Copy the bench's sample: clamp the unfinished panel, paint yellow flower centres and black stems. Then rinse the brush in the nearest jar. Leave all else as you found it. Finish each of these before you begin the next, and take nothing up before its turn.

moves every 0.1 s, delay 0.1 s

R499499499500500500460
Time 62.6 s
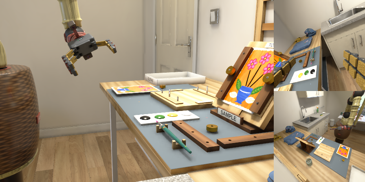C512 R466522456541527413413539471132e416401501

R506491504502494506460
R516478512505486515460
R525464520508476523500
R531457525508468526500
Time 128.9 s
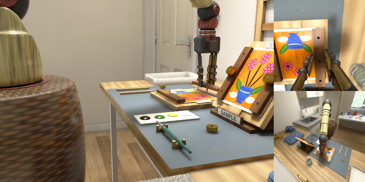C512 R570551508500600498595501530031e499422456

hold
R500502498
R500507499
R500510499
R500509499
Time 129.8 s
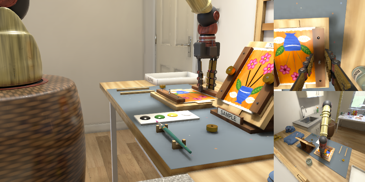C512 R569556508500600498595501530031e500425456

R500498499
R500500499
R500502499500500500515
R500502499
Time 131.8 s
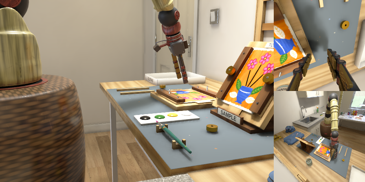C512 R550550538527592528480477595049e481410461

R470503540480446496500
R470503539479446501500
R471503537478448505500
R475502531481454507500
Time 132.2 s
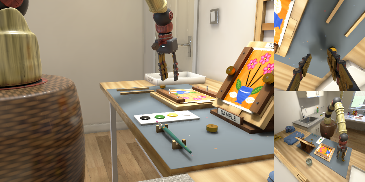C512 R539551553515597518423499564049e478419472

R479502524485463507500
R488500512492478505500
R495498503
R499496497500499501500
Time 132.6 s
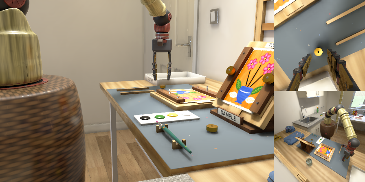C512 R531553564500600499401500515049e479435483

hold
hold
hold
R500499499
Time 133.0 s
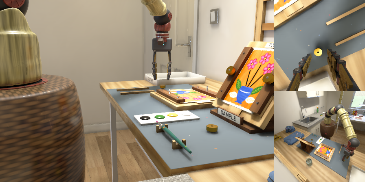C512 R531552563499600500401499515049e479436484

R501499499
R501499499
hold
hold
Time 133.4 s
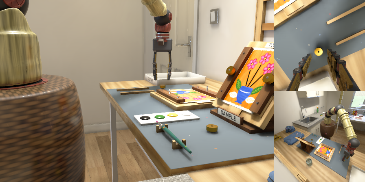C512 R531553564499600500401499516049e479436484

hold
R500511496500500499500
R501522494
R500528494
R501521497
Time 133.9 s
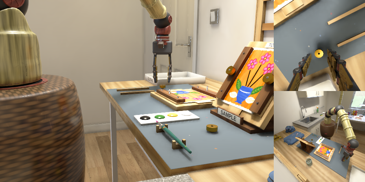C512 R531558563500600499401500515049e480439484

R500512498
hold
R499501498501500499497
hold
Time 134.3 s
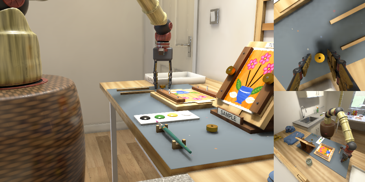C512 R532563563500600500401500516049e480442485

R499501498500500500500
hold
hold
hold
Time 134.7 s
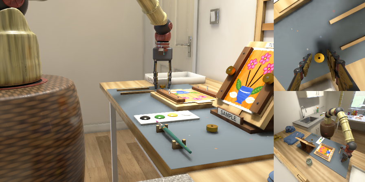C512 R531563563500600500401500516047e481442485

R500501497500500499490
R500501497500500499490
R500501497500500499460
R501501497501500499461
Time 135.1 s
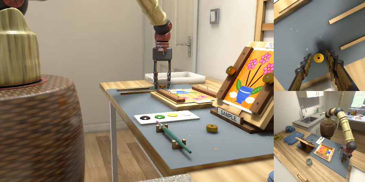C512 R531563563500600499401500516039e480442485

hold
hold
hold
hold
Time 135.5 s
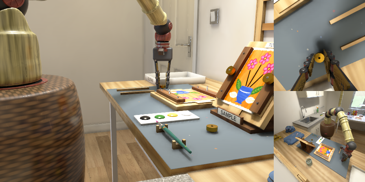C512 R532563562500600500401500516027e480441485

hold
R500501498
hold
hold
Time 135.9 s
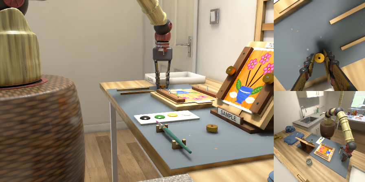C512 R532563562500600500401500516027e480441485

R501486496503495498500
R503470494506488495500
R509455487510478489500
R513452479512469485500
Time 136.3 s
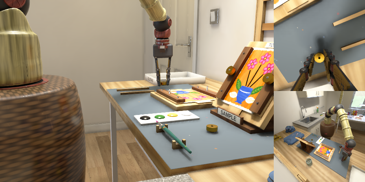C512 R533557562505600506400504505027e479435482

R518455470511462481500
R525458463507458477500
R531468457501457477500
R534480452494457478500
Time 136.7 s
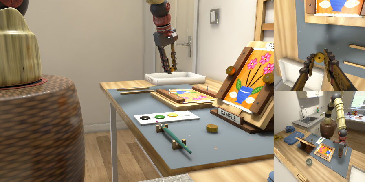C512 R541540549523593528417534455027e475410466

R535491449488458482500
R534497448483459486500
R533499450480460492500
R531504451478461498500
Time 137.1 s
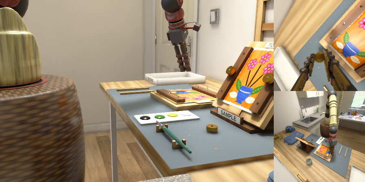C512 R555537528527592527466535413027e478403454

R530508453477461503500
R528514455478461508500
R524518461481464511500
R515520473487473510500
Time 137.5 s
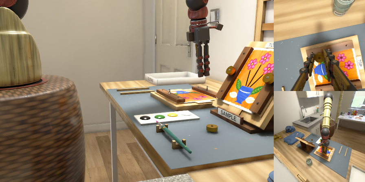C512 R568541510510599509518507402027e490409451

R507516486492484507500
R500507494496493503500
R498500498
hold
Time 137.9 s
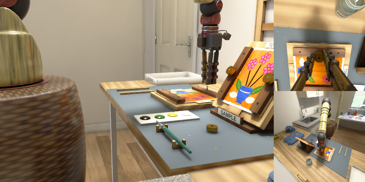C512 R571547505500600499537499407027e498419452

hold
R501499499501500500500
hold
hold
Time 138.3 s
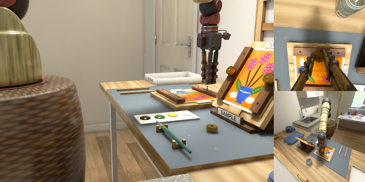C512 R571547505500600500537500407027e498419452

hold
hold
R498497499
hold
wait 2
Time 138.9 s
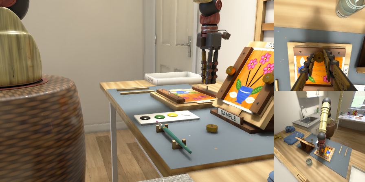C512 R570547505500600500537500407027e498419452

R500500498
R501502498
R501505498
R500506498
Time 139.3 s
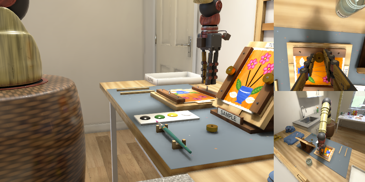C512 R570548505500600500537500407027e498419452

R500507498
R499506498
hold
R500502498
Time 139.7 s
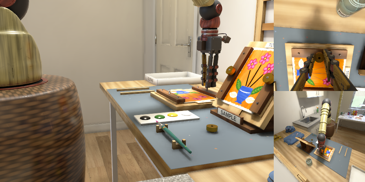C512 R570551505500600500537500407027e499421453

hold
hold
R500501498
R500504498
R500505499
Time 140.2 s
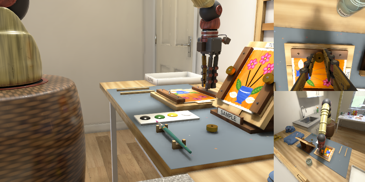C512 R571551505500600500537500407027e499422453

R500503499500503500500
R500500499500524500500
R500500498501547500500
R500500498501560500500
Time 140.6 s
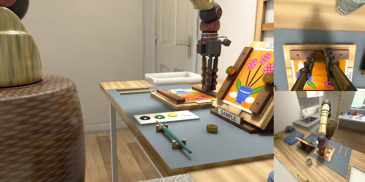C512 R571553505500600500526500403027e500423454

R500500498501563501500
R500500499501564501500
R500500499501564501500
R500500499501564500500
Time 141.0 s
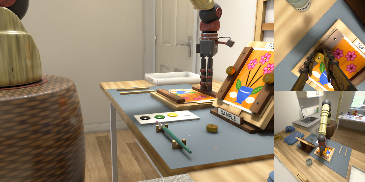C512 R571553505500600500443500418027e500423454

R500500498501563500500
R500500498501563500500
R500500498501564500500
R500500498501564500500
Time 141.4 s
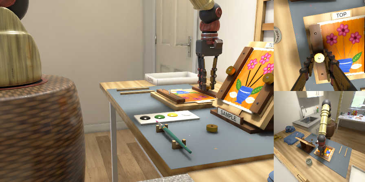C512 R571553505500600499400500492027e500423454

R500500498501563500500
R500500498501563500500
R500500498501564500500
R500500498502564500500
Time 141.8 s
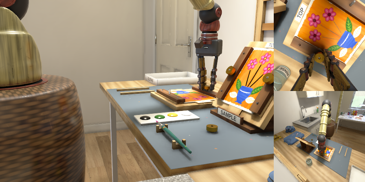C512 R571554505500600499424501564027e500424454

R500500498502564500500
R500499498501563500500
R500499498501563500500
R500499498501564500500
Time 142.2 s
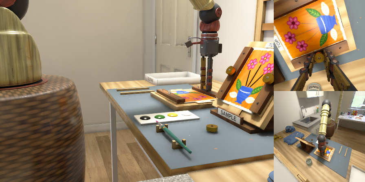C512 R571554505500600499513501599027e500424454

R500499498501564500500
R500499498502563500500
R500499498502563500500
R500499498501564500500
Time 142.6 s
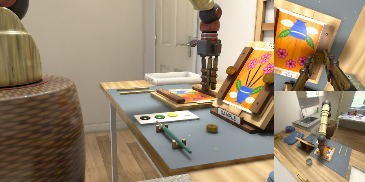C512 R571554505500600499585500552027e500424454

R500499498501564500500
R500499498501564500500
R500500498501560501510
R500500498500541501509
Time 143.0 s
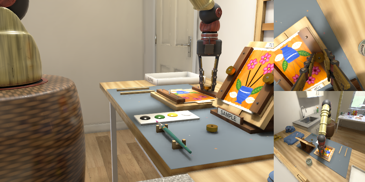C512 R571554505500600500594500466027e500424453

R500499498500519500500
hold
hold
R500499498500501500500
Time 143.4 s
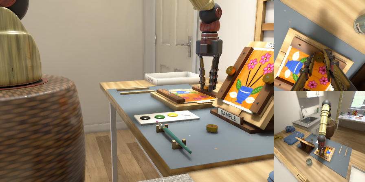C512 R571554505500600500575500434027e500424453

hold
hold
R499498499
Re505500504
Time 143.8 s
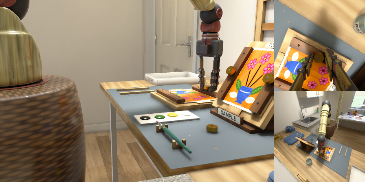C512 R571554505500600500574500433036e500424453

hold
hold
R499496499500477500500
R499495499500453500500
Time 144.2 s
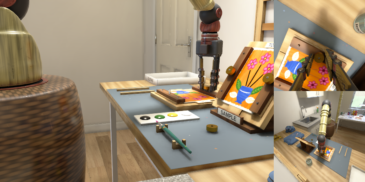C512 R571554505500600500576500435036e500424453

R500495498500442500500
R500497498500441500500
R500498498500441499500
R499498499500441499500
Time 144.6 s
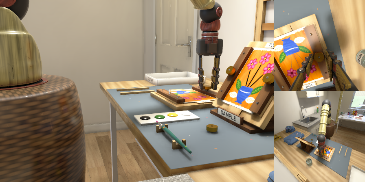C512 R571553505500600500599500510036e500423453

R499498498500442500500
R500498499500441500500
R500499499500441500500
R500499499500441499500
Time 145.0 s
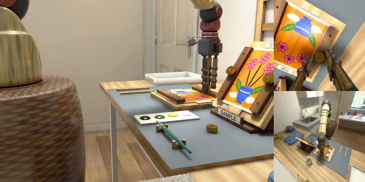C512 R571553505500600500559500581036e499423453

R500498498500442499500
R500497498500442499500
R500497499499441499500
R500498499499441499500
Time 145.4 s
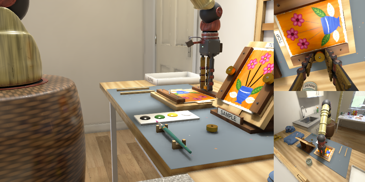C512 R571553505500600500491500600036e499423453

R499499499500441500500
R499499499500441500500
R499498499500441500500
R499498499500442499500
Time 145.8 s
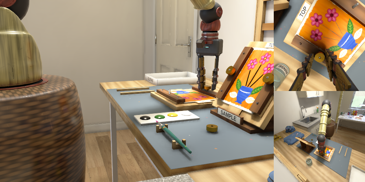C512 R571553505500600500420500560036e499424453

R499498498500442499500
R499498498499441499500
R500498499499441499500
R500498499500441500500
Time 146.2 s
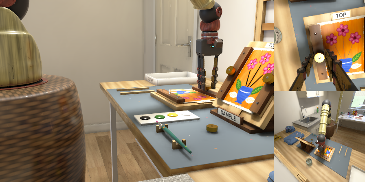C512 R571553505500600500404500471036e499424453

R499499499500441500500
R499498498500441499500
R499498499500442499500
R499497499500442499500
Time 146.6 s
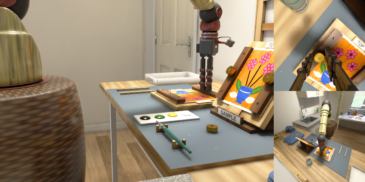C512 R571553505500600500448500415036e499424453

R499498498500441500500
R500499498500444500464
R500499498500462500500
R499499499500483500500
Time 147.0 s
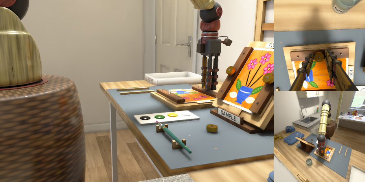C512 R571553505500600500534500406036e499424453

R499497499500495499500
hold
R500498498500500500500
hold
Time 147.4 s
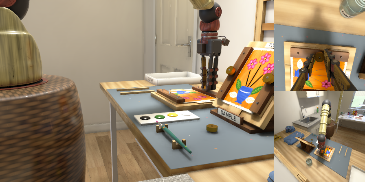C512 R571553505500600500542500409028e499424453

hold
hold
R500498498500523500500
R500498498500546500500
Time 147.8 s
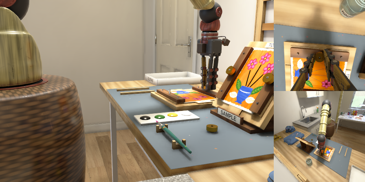C512 R571553505500600500542500409027e499424453

R500498498501558500500
R500498498501559501500
R500498498501560501500
R500498498501560501500
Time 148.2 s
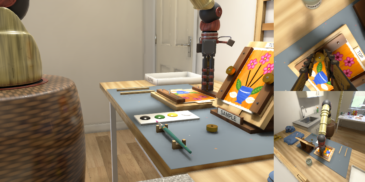C512 R571553505500600500462500408027e499424453

R500498498500559500500
R500498498500559500500
R500498498501559500500
R500498498501559500500
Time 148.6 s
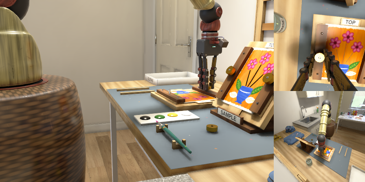C512 R571553505500600500406500467027e499424453

R499498498501559501500
R499498498501559501500
R499498498501559501500
R500498499500559501500
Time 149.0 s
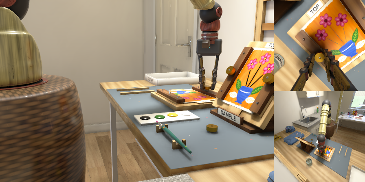C512 R571553505500600500408500538027e499424453

R500498499501559501500
R500498499501559501500
R500498499501559500500
R500498499501558500500
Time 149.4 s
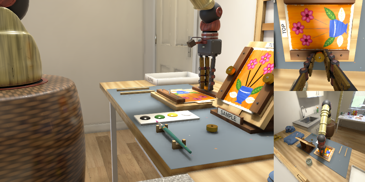C512 R571553505500600500477500597027e499424453

R500498499501558500500
R500498499501559500500
R500498499501559500500
R500498499501559500500
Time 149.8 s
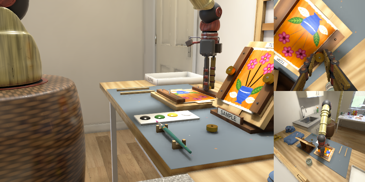C512 R571553505500600499556501583027e499424453

R500498499501559500500
R500498499501559500500
R500498498501559500500
R500498498501559500500
